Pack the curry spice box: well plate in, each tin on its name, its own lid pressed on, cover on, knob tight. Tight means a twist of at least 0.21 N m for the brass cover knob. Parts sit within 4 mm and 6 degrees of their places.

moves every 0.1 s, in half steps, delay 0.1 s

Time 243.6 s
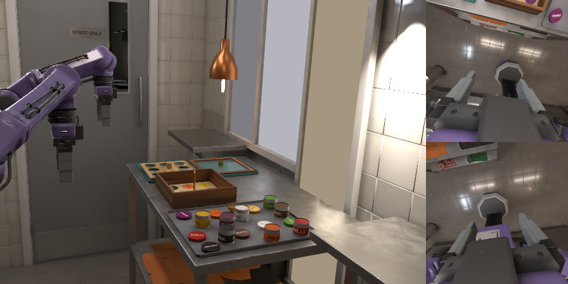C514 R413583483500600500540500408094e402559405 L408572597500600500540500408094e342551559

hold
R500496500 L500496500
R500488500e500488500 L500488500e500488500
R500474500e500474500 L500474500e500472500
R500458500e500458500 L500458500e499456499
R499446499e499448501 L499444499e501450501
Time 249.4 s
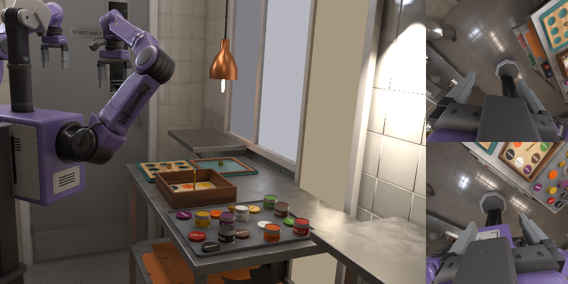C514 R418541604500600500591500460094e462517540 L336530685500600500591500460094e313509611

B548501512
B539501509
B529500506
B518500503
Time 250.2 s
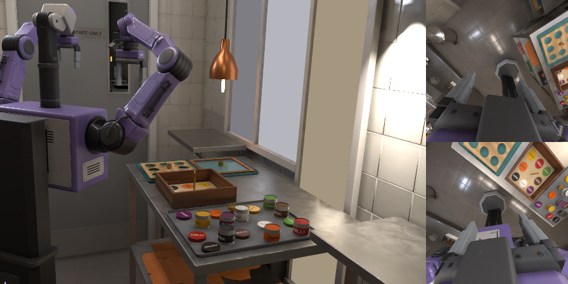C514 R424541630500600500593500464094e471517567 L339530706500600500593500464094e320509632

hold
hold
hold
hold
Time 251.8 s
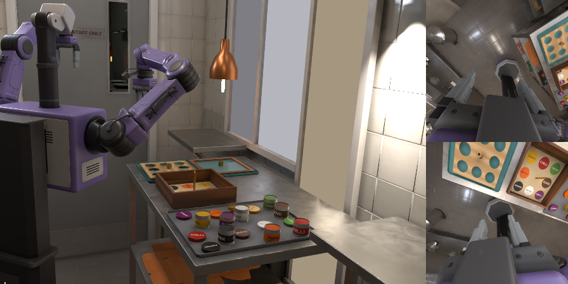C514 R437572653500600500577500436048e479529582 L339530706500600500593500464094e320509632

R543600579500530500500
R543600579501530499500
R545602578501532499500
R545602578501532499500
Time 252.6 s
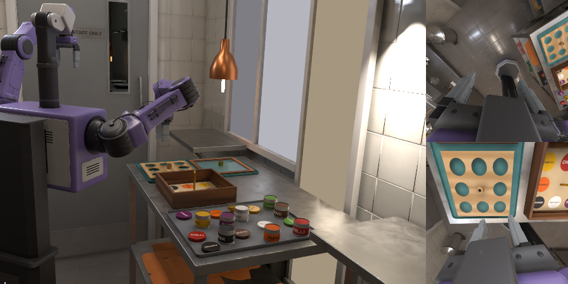C514 R451605679500600499551499414048e478543600 L339530706500600500593500464094e320509632

R537590566501526499500
R528572550501518499500
R518556532
R509534516
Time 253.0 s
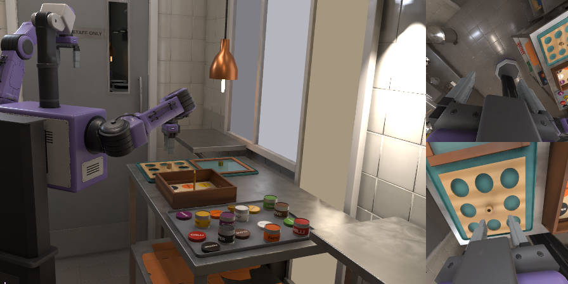C514 R458621690500600499537499407048e474553609 L339530706500600500593500464094e320509632

R504520507
R500508503
R499506501
hold
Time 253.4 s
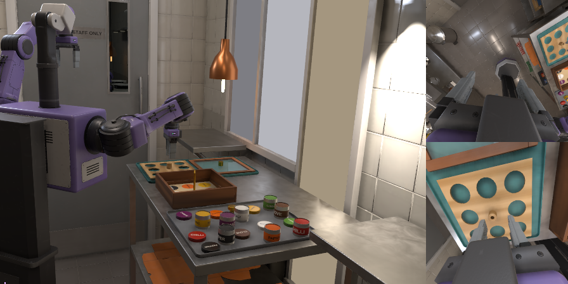C514 R459626692500600500536500407048e473556611 L339530706500600500593500464094e320509632

hold
hold
hold
R495514507
R491532514
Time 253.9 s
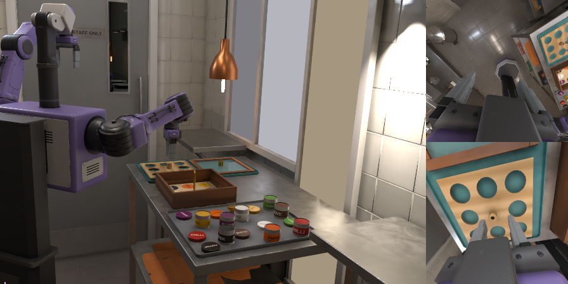C514 R459627692500600500536500407048e473557611 L339530706500600500593500464094e320509632

R488554516499498501500
R491564514
R495558507
R499542501
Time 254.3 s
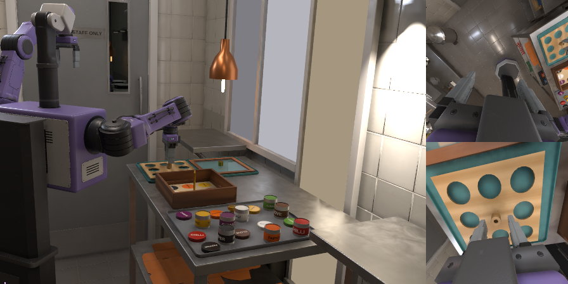C514 R457634695500600499536499407048e471561614 L339530706500600500593500464094e320509632

R500522500
hold
hold
R500498500500500500467
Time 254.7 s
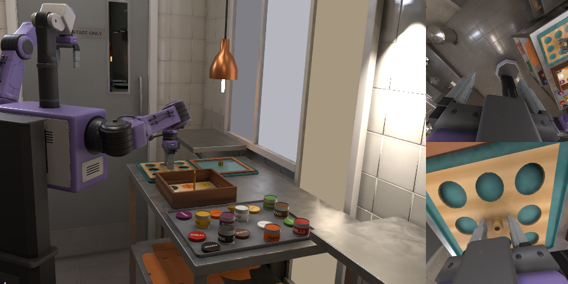C514 R457640695500600499537500407048e470564615 L339530706500600500593500464094e320509632

hold
hold
hold
hold
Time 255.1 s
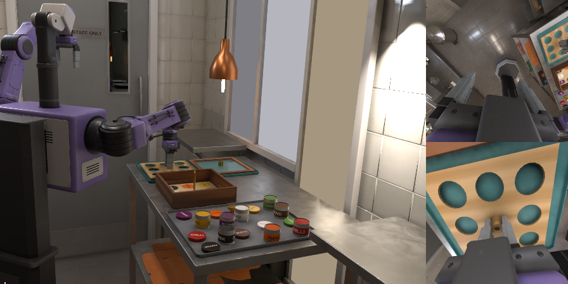C514 R457640695500600499537500407023e470564615 L339530706500600500593500464094e320509632

hold
R500482497
R503460492
R512432474
R520416453
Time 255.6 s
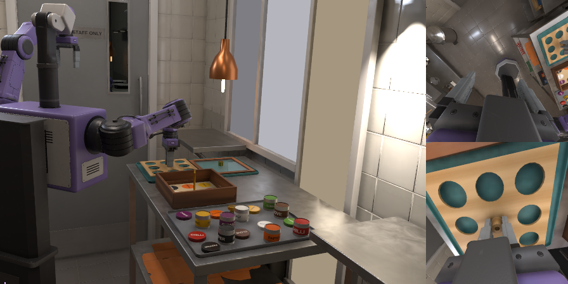C514 R458634694500600500537500407023e472561613 L339530706500600500593500464094e320509632

R531414427
R543422406500500500500
R551438388
R554452380
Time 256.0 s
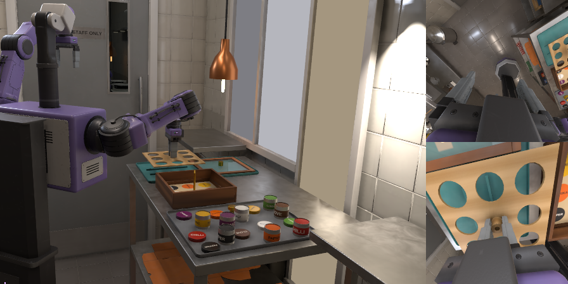C514 R463622682500600501537500407023e480553604 L339530706500600500593500464094e320509632

R556466376
R554472374
R556478373
R556480373
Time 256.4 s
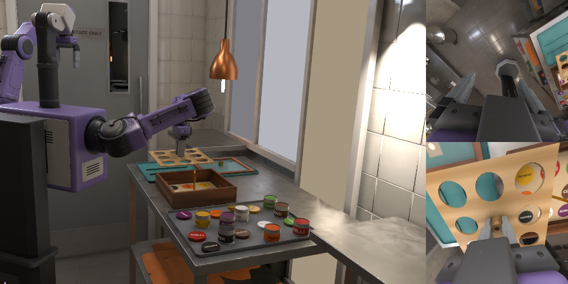C514 R474615658500600501537501407023e494549577 L339530706500600500593500464094e320509632

R557484372499498499500
R556486373
R553490379
R548494388
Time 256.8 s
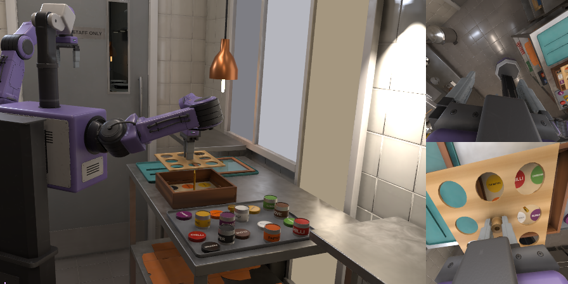C514 R483613640500600501537501407023e498553560 L339530706500600500593500464094e320509632

R536504414
R525512441
R512514468
R505514488
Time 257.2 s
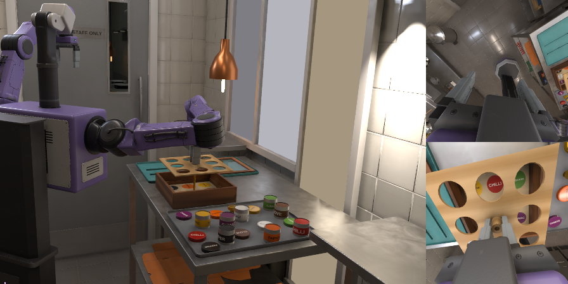C514 R489614625500600501537501407023e500564543 L339530706500600500593500464094e320509632

R500510497500500500500
hold
hold
R501500499
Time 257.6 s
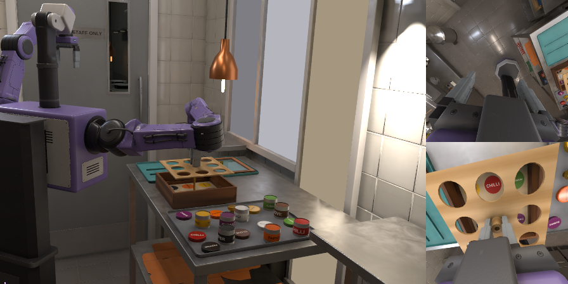C514 R489615625500600501537501407023e500566541 L339530706500600500593500464094e320509632

hold
R500500500
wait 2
R497502500499500501500
R497504500497500503500
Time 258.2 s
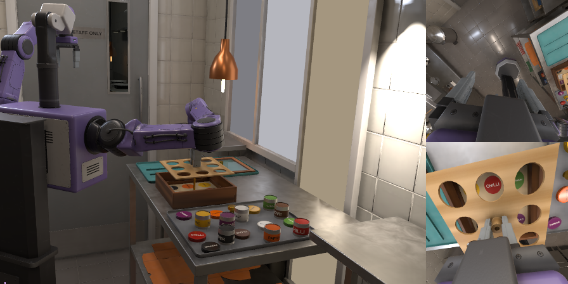C514 R489616625500600501537501407023e500566541 L339530706500600500593500464094e320509632

R497508500
R500510500
R500514500
R500518500
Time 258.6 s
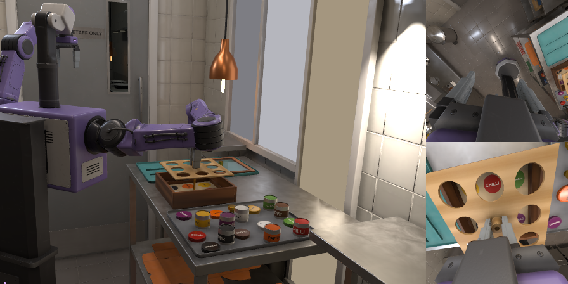C514 R489617625499600499537500407023e500566542 L339530706500600500593500464094e320509632

R499526499
R499534499
R499536499
R500530500
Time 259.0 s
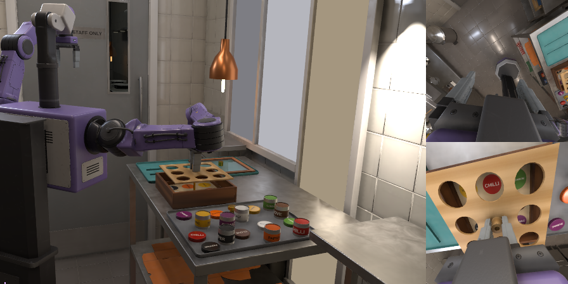C514 R489621624499600499537500407023e500567542 L339530706500600500593500464094e320509632

R500520500
R500512500
hold
hold
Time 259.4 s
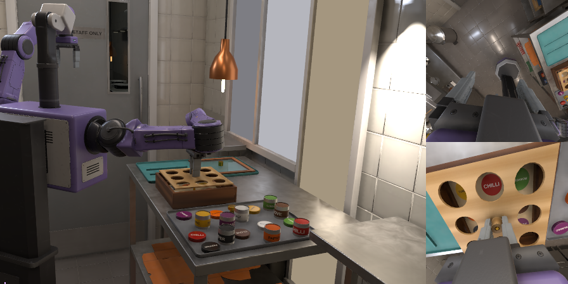C514 R489626624499600499537500407023e500568542 L339530706500600500593500464094e320509632

R500500500
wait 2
R500500500
R500502500
R500506500
R500508500
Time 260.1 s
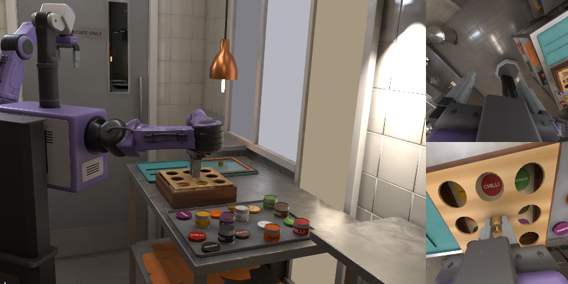C514 R489626625499600499537500407023e500568542 L339530706500600500593500464094e320509632

R500510500
R500514500
R500526500
R500538500
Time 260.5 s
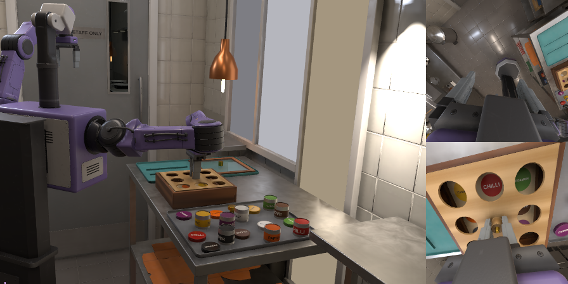C514 R489628625499600499537500407023e500568542 L339530706500600500593500464094e320509632

R500542500
R500538500
R500530500
R500520500
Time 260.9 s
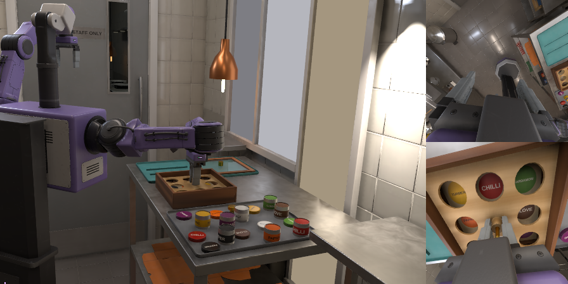C514 R489636625499600499537500407023e500568543 L339530706500600500593500464094e320509632

hold
hold
hold
R499502499500500500510
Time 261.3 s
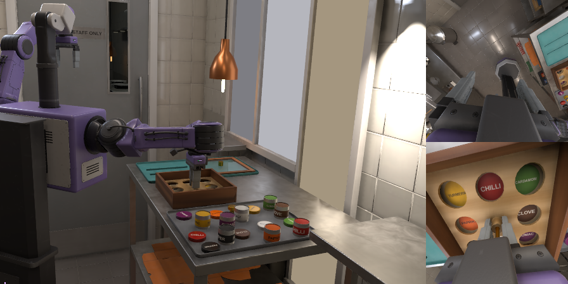C514 R489637625499600499537500407023e500569543 L339530706500600500593500464094e320509632

hold
hold
R500500500
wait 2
R500480500
R500458500
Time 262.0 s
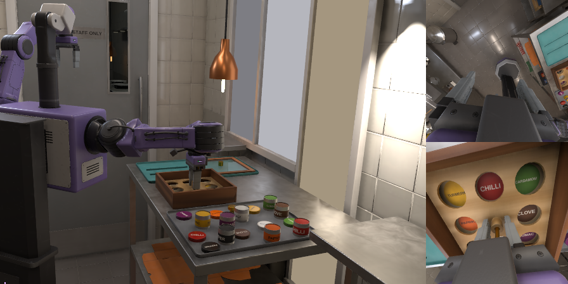C514 R489638625499600499537500407033e500569543 L339530706500600500593500464094e320509632

R500426500
R506406498499502499500
R531402486499512499500
R560414471500522500500
